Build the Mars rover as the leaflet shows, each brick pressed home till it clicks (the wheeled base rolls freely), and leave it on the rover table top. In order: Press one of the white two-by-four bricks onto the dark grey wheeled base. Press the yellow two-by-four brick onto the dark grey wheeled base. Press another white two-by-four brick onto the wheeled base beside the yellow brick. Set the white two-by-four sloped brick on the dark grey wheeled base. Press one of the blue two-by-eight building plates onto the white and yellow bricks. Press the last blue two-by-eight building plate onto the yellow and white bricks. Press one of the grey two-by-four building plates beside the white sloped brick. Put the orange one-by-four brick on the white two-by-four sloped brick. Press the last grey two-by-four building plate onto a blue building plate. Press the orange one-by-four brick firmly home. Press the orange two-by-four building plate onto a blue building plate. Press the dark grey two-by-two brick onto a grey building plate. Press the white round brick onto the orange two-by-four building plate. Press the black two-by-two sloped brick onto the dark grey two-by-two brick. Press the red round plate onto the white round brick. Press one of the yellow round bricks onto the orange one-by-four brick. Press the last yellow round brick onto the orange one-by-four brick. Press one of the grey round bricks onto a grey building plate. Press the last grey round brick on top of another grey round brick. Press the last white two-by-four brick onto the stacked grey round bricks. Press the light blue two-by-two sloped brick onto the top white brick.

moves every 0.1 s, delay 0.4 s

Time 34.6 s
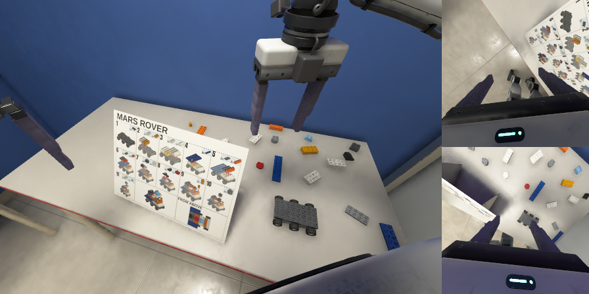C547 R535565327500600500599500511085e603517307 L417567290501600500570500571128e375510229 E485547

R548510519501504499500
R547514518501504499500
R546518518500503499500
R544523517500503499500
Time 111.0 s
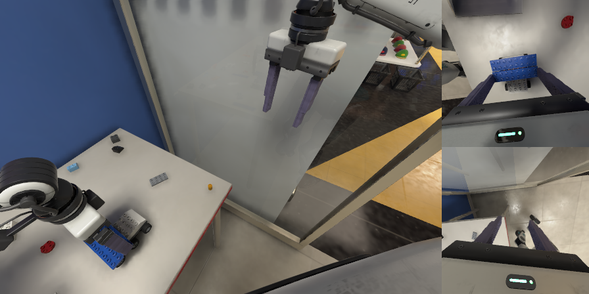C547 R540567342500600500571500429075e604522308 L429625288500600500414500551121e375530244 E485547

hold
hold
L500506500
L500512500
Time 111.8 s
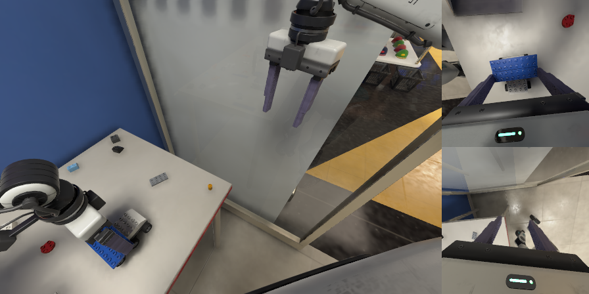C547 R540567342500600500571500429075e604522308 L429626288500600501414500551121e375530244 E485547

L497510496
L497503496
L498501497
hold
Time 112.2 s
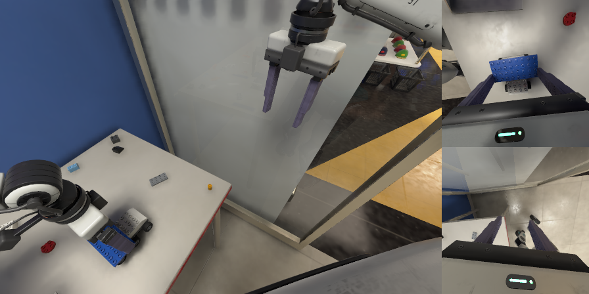C547 R540567342500600500571500429075e603522309 L429627289501600501414500551121e375531245 E485547

L500501500
hold
hold
hold
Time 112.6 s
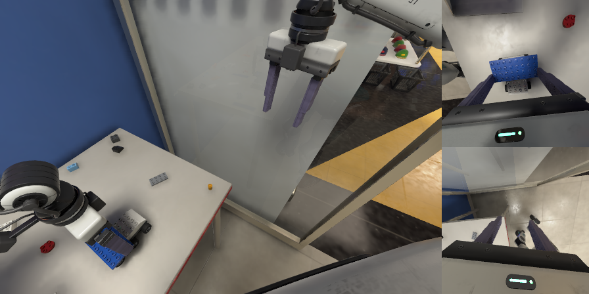C547 R540567342500600500571500429075e604522308 L429627288500600500414500551121e375531244 E485547

L500501500500500500510
hold
hold
hold
hold
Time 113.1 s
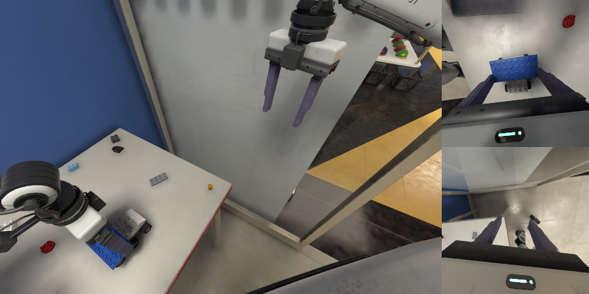C547 R540567342500600500571500429075e604522308 L429627288500600500414500551121e375531244 E485547

hold
L500497501500499500500
L501488504500496500500
L503481512500492500460
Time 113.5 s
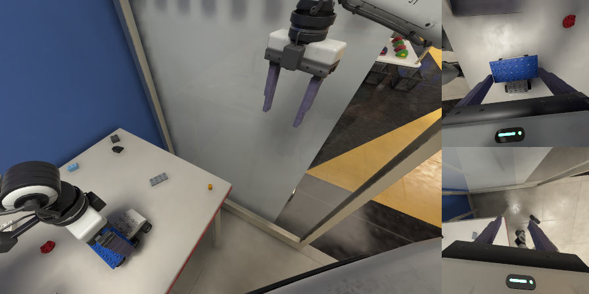C547 R540567342500600500571500429075e604522308 L429627288500600500414500551128e375531244 E485547

L507483526500485500460e510489518
L510489538500479500460e517492530
L512494545500476500500e521495534
L512497546500475500460e523500534
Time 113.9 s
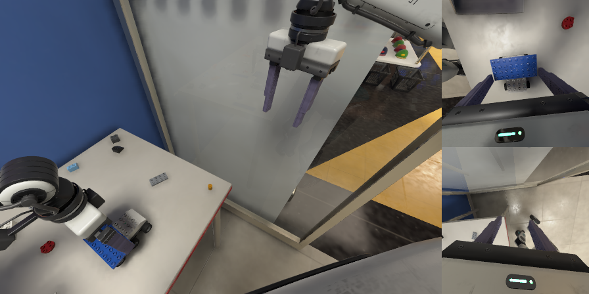C547 R540567342500600500571500429075e604522308 L429624289500600500412500547128e375530244 E485547

L512499547500474500473e524503532
L513501547501474500500
L513505547501475500500
L512510545501475500500
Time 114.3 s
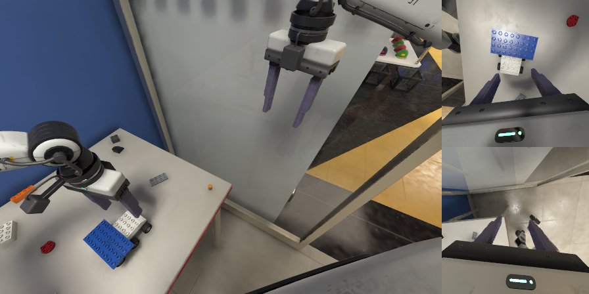C547 R540567342500600500571500429075e604522308 L434620306500600500402500517088e381527255 E485547

L510515542501476500500
L509519537501478500500
L507521529501481501500
L505518520502486501500
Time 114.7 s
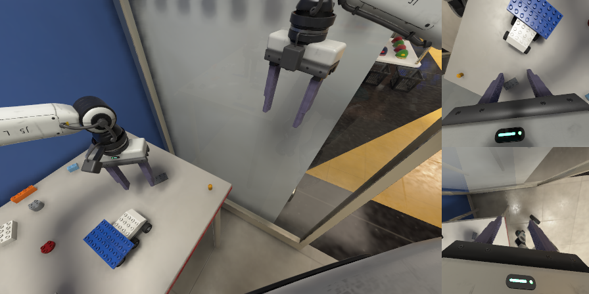C547 R540567342500600500571500429075e604522308 L439621326500600499402500478061e393529269 E485547

L501511510502493500500
hold
hold
hold
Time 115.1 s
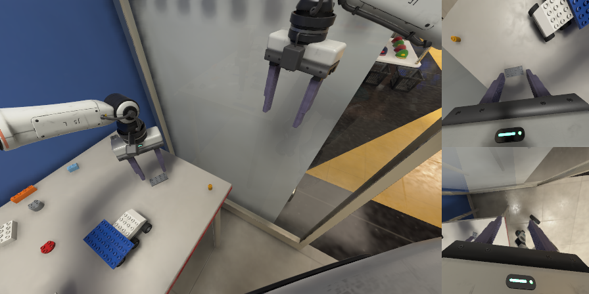C547 R540567342500600500571500429075e604522308 L443629340500600499414499449061e406536279 E485547

L500500500
hold
hold
L500506500
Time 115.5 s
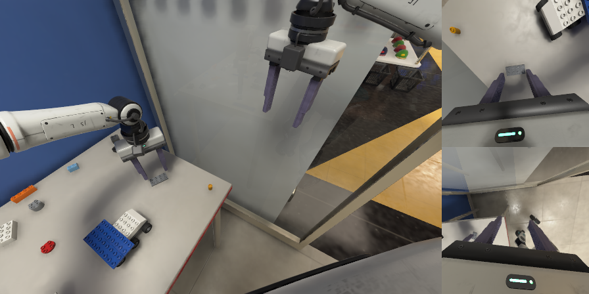C547 R540567342500600500571500429075e604522308 L443631342501600500416500446061e408538280 E485547

L500513500
L500517500
L499516500500501501500
L499514499
L501512500500500500500
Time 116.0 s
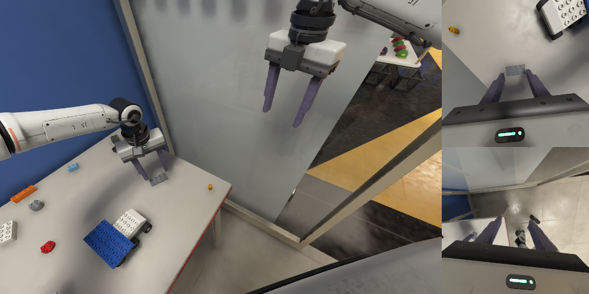C547 R540567342500600500571500429075e604522308 L443632342500600500416500446061e408539280 E485547

L501507500
L500502500
hold
hold
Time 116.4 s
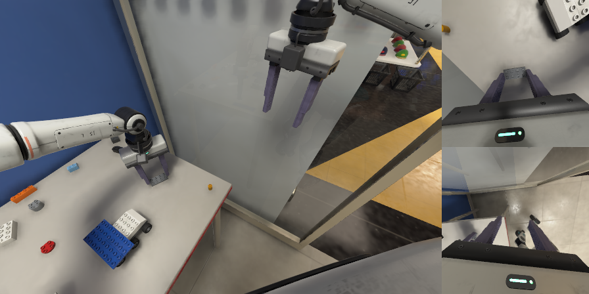C547 R540567342500600500571500429075e604522308 L443639342500600500415500447061e409542281 E485547

hold
L500499500500500500460
L500499500500500500460
L500499500500500500460
hold
L500500500500500500460
L500500501500500500490
L500499500500500500490
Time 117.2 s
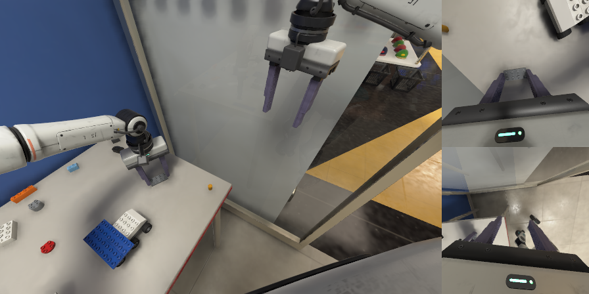C547 R540567342500600500571500429075e604522308 L443640342500600500416500446061e410543281 E485547

L500493500500500500490
L500486500
L501483500
L500484500
L500490500
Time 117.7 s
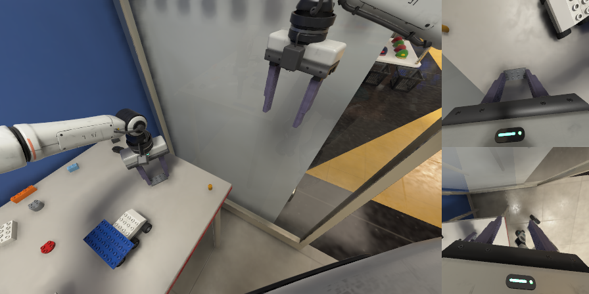C547 R540567342500600500571500429075e604522308 L443639342500600500416500446057e410543281 E485547

hold
hold
hold
L498492492500507500500
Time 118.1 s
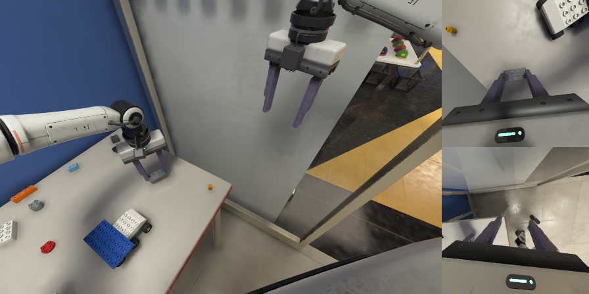C547 R540567342500600500571500429075e604522308 L443632342500600500416500446057e408540280 E485547

L496484483500515500500
L493480473500521500500
L492482465499525500500e473480480
L491487459499528500500
L491492456499529500500
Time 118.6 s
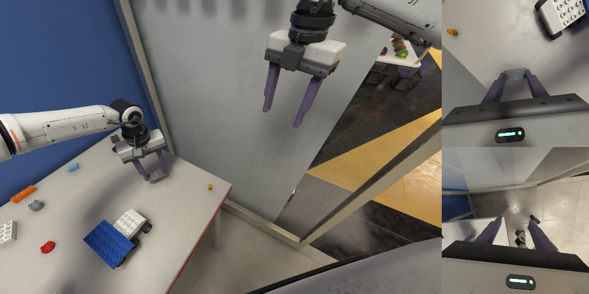C547 R540568342500600500571500429075e604522308 L443631340500600500414500450057e407538280 E485547

L490496454499529500500
L490499454499529500500
L491500456499528500500
L492500459499526500500
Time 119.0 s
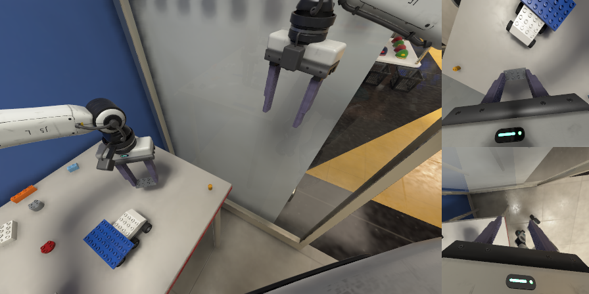C547 R540567342500600500571500429075e604522308 L440623326500600501401500484057e395530271 E485547

L493501464498522500500
L494501472499517500500
L496500485499510500500
L499500495
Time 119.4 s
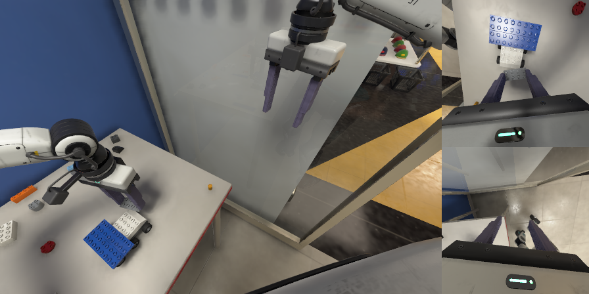C547 R540567342500600500571500429075e604522308 L436622307500600501404499527057e384528259 E485547

hold
hold
hold
L500504500
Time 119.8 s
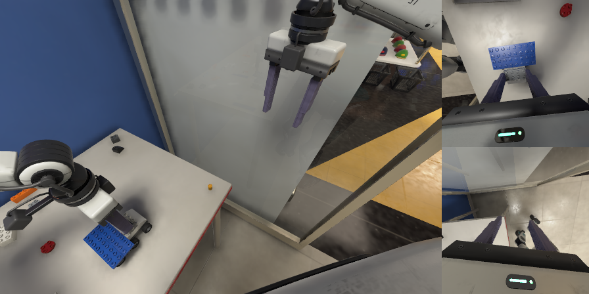C547 R540567342500600500571500429075e604522308 L433622295500600500414500551057e378529250 E485547

L501508501
L501507501
L500505501
L499503500e500498500
